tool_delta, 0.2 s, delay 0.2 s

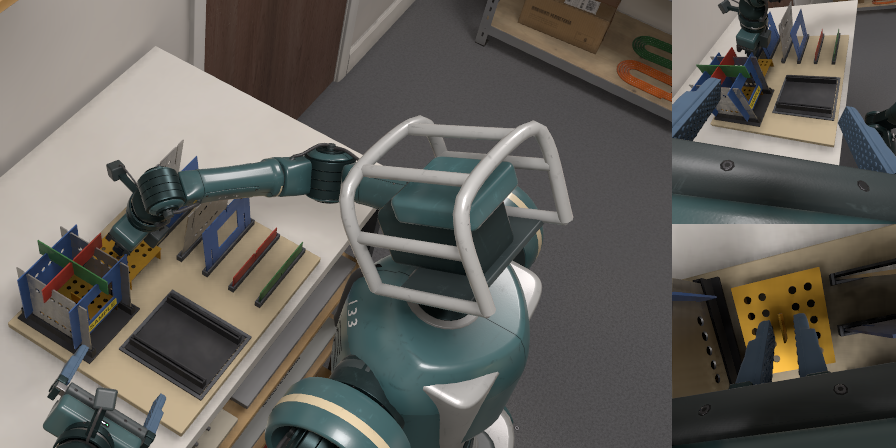R -189 1345 1003, -32 93 20, 51 0 86, 20. L -139 1145 630, 15 38 91, 86 41 -31, 110. Base. Camera 1416, 10 78 62, 99 -13 0

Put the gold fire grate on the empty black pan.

R497500507500500500500 L500500500 B500500500
